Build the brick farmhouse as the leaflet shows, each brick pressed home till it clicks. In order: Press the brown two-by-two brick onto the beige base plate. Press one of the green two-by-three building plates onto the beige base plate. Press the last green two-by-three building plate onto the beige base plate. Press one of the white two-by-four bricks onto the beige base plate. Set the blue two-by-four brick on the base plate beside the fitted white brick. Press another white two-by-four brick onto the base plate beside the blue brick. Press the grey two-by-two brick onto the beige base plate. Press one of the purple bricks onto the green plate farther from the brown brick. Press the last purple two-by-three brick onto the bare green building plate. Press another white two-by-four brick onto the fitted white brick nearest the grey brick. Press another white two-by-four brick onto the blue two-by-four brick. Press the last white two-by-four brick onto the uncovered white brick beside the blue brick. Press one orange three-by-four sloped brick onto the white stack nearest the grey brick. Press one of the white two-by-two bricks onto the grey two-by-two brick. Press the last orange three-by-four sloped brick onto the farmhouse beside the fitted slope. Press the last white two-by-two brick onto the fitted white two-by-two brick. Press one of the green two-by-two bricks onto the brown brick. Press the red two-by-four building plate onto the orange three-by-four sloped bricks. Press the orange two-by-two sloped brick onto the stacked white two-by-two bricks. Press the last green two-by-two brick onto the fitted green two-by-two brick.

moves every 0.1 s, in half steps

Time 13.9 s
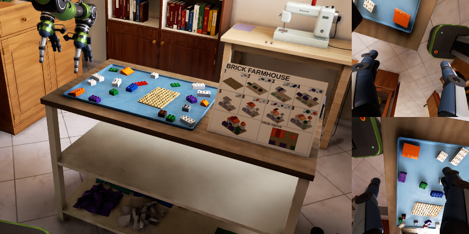C530 R405664651500600500517500598126t500425646i512574647m488574647e394578588 L370653647500600500482500402126t500575645i512426647m488426647e322565601

R499496496 L497496495
R513500492502510502500
R541506487503526505500
R575510478507548507500
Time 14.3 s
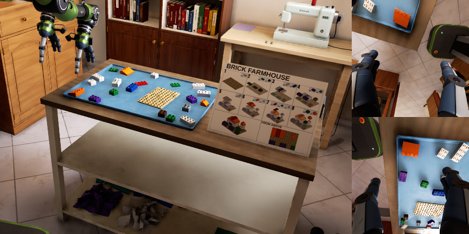C530 R408664650499600501524500597126t500425646i512574647m488574647e395578587 L370653647500600500482500402126t500575645i512426647m488426647e322565602

R606514471509566510500
R626512462511580510500
R635510456510586512500
R638506452510588512500
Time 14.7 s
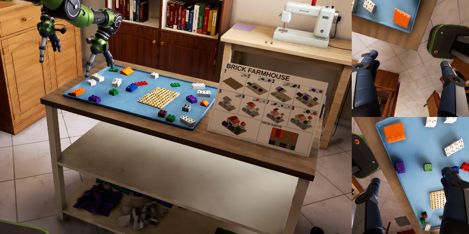C530 R428667645495600508562497578126t500425646i512574647m488574647e406581581 L370653647500600500482500402126t500575645i512426647m488426647e322565602

R638502448510588512500
R637496446510588514500
R635492441510588514500
R632488437510588514500
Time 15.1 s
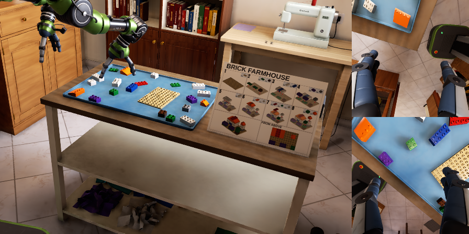C530 R447667638493599515589500546126t500425646i512574647m488574647e418583571 L370653647500600500482500402126t500575645i512426647m488426647e322565602

R631486433508586513500
R629482430508584515500
R626478426509582518500
R623476421509582518500
